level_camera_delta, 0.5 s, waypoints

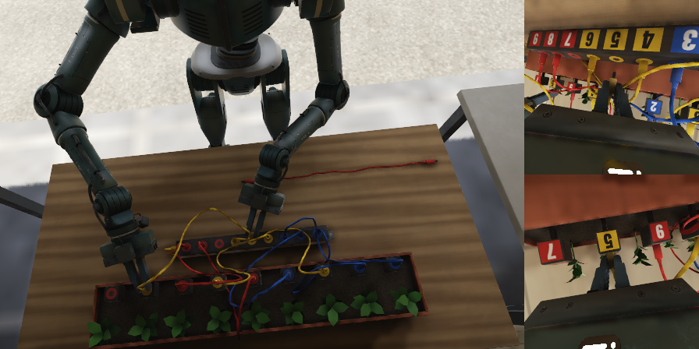R -310 755 48, 25 50 -83, 96 0 29, 11. L -60 811 183, -29 50 -81, 94 0 -34, 11. Base. Camera 1729, -4 92 40, 100 4 0

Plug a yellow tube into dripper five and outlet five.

R500498500500500500489 L500500500500500500489 B500500500
